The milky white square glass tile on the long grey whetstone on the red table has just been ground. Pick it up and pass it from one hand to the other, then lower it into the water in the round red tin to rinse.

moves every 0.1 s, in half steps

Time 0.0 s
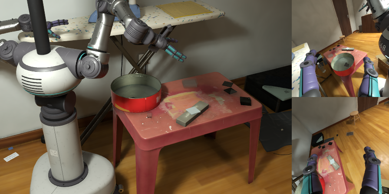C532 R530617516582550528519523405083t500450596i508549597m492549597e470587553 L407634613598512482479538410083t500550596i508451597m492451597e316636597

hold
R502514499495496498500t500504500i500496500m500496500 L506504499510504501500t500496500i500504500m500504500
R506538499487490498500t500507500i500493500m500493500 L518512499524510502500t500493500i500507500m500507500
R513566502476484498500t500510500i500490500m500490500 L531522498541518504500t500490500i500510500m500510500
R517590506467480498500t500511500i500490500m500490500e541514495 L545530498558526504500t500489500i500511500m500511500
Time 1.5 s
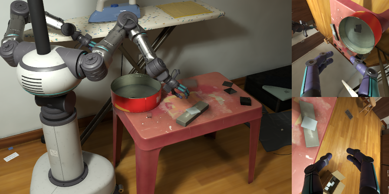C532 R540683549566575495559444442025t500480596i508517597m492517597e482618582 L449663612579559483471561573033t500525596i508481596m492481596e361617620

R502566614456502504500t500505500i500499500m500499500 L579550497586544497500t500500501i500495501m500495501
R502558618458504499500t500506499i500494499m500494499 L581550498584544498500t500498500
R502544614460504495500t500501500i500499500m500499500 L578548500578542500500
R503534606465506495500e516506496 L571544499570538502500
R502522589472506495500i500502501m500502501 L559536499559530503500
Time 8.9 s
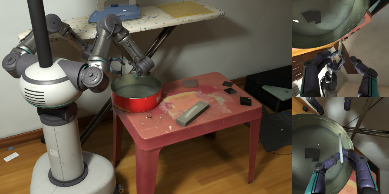C532 R490689611477563574542438566000t500496594i508507596m492506596e464620582 L471685618590542489534448578036t500524596i508477597m492477597e395628611

R468486513507484505500 L500494500
R488494507
R498498501500498500500
hold
hold
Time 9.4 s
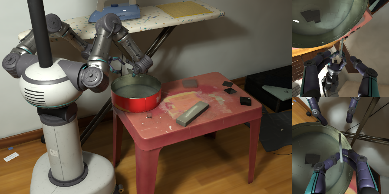C532 R487688612472561574539437567000t500496595i508506596m492506596e463619581 L471685618590542488535447578036t500524596i508477597m492477597e394628611

R500500500 L506502499502502499500t500496500i500504500m500504500
L515506498505504502500t500495500i500505500m500505500
L524508498508508502500t500495500i500505500m500505500
L527510499508510502500t500495500i500505500m500505500
L526510497506506503500t500495500i500505500m500505500
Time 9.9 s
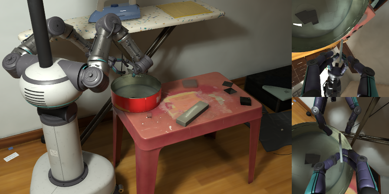C532 R487688612472561574539437567000t500496595i508506596m492506596e463619581 L476687618589544485540444572024t500518596i508483597m492483597e399630610

L523510496503502501500t500495500i500505500m500505500e515518498
L519508496t500495500i500505500m500505500e506520506
L513504499t500495500i500505500m500505500e501514506
L509502500t500495500i500505500m500505500e502510503
Lt500495500i500505500m500505500e501504502
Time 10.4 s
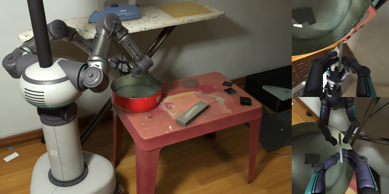C532 R487688612472561574539437567000t500496595i508506596m492506596e463619581 L480689617588544485540443572010t500510596i508490597m492490597e401634610

Lt500495500i500506500m500506500
Rt500511494m500484491 Lt500495500i500506500m500506500
Lt500495500i500506500m500506500
Lt500498499i500503499m500503499
Lt500493496i500505497m500506497
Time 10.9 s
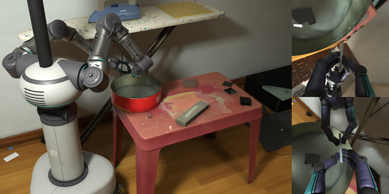C532 R487688612472561574539437567000t500496595i508506596m492505596e464619582 L480688617588544485540443572002t500507597i508495597m492494598e401635610

Lt500487492i500510494m500510494
Rt500511495m500485492 Lt500483490i500512493m500513493
Rt500505498i500493497m500493497 Lt500485491i500511494
Rt500500499i500501500m500499500 Lt500485491
Rt500499500m500501500
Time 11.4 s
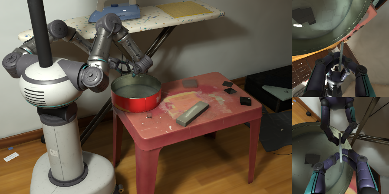C532 R487688612472561574539437567001t500494595i508507596m492507597e464619581 L480689617588544485540443572000t500505595i508495596m492495597e401635610

Ri500501500
Rt500499500i500501500m500500499
Rt500499500i500501500m500501499
Rt500494500i500505500m500505499
Rt500493501i500505500m500507500
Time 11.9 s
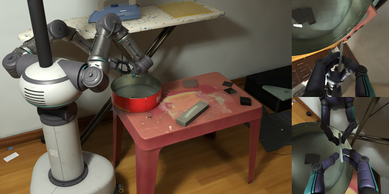C532 R487688612472561574539437567008t500491595i508510596m492510596e464619581 L480688617588544485540443572000t500505595i508495596m492495597e401635610

Rt500493501m500505501
Rm500503501
hold
hold
R502494495i500501500
R506488485
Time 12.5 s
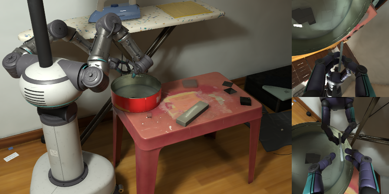C532 R487687611472561574539437567017t500485596i508514596m492514597e464618581 L480688617588544485540443572000t500505595i508495596m492495597e401635610

R510476474 L500504500504500502500
R513466465 L503512501507500505500e503508501
R514460460 L506522503517500509500e504514502
R514456460 L512534505529500516500e508522502
R513460465 L515542506540500521500e519522494
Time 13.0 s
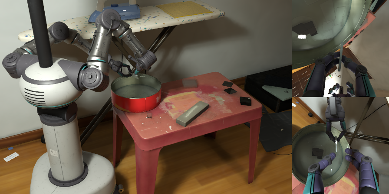C532 R491677602472561574539437567017t500485596i508514596m492514597e464612575 L482695618584554493546436562000t500505595i508495596m492495597e402637611

R510470474 L516544507544500525500e528520484
R507482484 L516540507544502525500e535518476
L516534507541502523500e533516470
L513530507537502521500e524522482
L513532507534504520500e512540498
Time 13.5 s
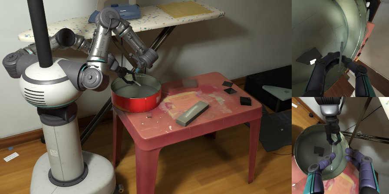C532 R492674599472561574540437567017t500485596i508514596m492514597e464610572 L485705621570569516562429535000t500505595i508495596m492495597e410643605

L511538507535504521500e506558506
L509538508528502516500e505560504
L507536508515500510500e503552501
L503528505506500503500e502538499
L501520502503500501500e500526500
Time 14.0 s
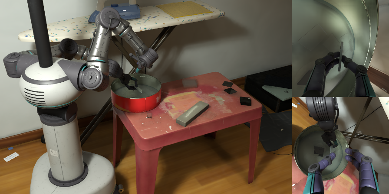C532 R492674599472561574539437567017t500485596i508514596m492514597e464610572 L487714623563573527570432522000t500505595i508495596m492495597e411656606

L500512500
L500504500
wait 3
Lt500486492i500511495
L497500499t500493497i500505498m500506497
Lt500501500i500500501m500500501
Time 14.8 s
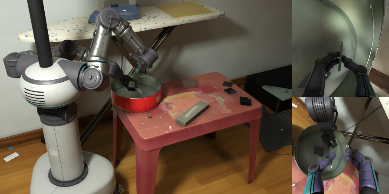C532 R492674599472561574539437567017t500485596i508514596m492514597e464610572 L487715623563573527570432522000t500506596i508495597m492495597e411658606

L497500499499500503500i500499500m500499500e494510506
L496502498
L495502498t500500499i500499499m500499499
L495500498t500501499i500498499m500499499
L494502497499500503500t500506500i500495500m500494500e492506507
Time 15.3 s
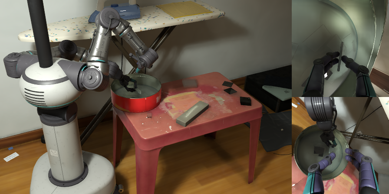C532 R492674599472561574539437567017t500485596i508514596m492514597e464610572 L486716622562574527571433522004t500508595i508493596m492492597e410659607

L494504497t500510501i500491500m500491500e492510507
L492504498499500503500t500512501i500489500m500489500e492506507
L492502498498500504500t500512500i500488500m500488500
L493502495t500508500i500491500
L493498495499500503500t500505500
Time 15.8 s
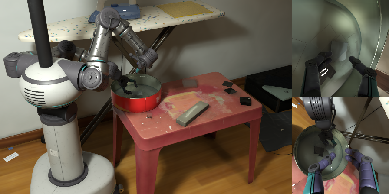C532 R492674599472561574539437567017t500485596i508514596m492514597e464610572 L484717621560576526573435523033t500523596i508479597m492478597e408660609

L496482498
L501462497500500500500
L502440496
L502424495502500499500
L502418495e489450504
